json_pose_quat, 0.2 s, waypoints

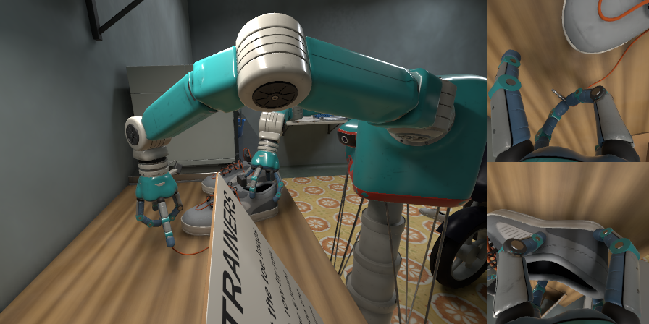R 372 196 62, 8 41 -91, -99 13 -3, 83, tips 0 -50 123, 55 0 123, 0 47 123, -56 0 123. L 542 420 68, 0 1 -100, -67 -74 -1, 0, tips 0 6 111, 85 0 117, 0 -7 111, -90 0 114. Base. Camera 207 803 364, 31 -90 -30, -95 -32 -3
{"right": {"position": [0.372, 0.196, 0.062], "rotation": [0.168, -0.647, 0.732, 0.132], "gripper": 0.083, "thumb": [0.000, -0.050, 0.123], "index": [0.055, 0.000, 0.123], "middle": [0.000, 0.047, 0.123], "ring": [-0.056, 0.000, 0.123]}, "left": {"position": [0.542, 0.420, 0.068], "rotation": [0.006, -0.933, 0.360, 0.002], "gripper": 0.000, "thumb": [0.000, 0.006, 0.111], "index": [0.085, 0.000, 0.117], "middle": [0.000, -0.007, 0.111], "ring": [-0.090, 0.000, 0.114]}, "base": [0.000, 0.000, 0.000]}

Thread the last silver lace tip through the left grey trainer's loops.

{"right": {"position": [0.372, 0.196, 0.061], "rotation": [0.168, -0.646, 0.732, 0.135], "gripper": 0.068, "thumb": [0.001, -0.021, 0.117], "index": [0.008, 0.002, 0.111], "middle": [0.010, 0.001, 0.107], "ring": [-0.020, 0.002, 0.119]}, "left": {"position": [0.533, 0.411, 0.115], "rotation": [-0.007, -0.928, 0.372, 0.010], "thumb": [0.000, -0.005, 0.102], "index": [0.083, 0.000, 0.117], "middle": [0.000, 0.010, 0.097], "ring": [-0.089, 0.000, 0.115]}}
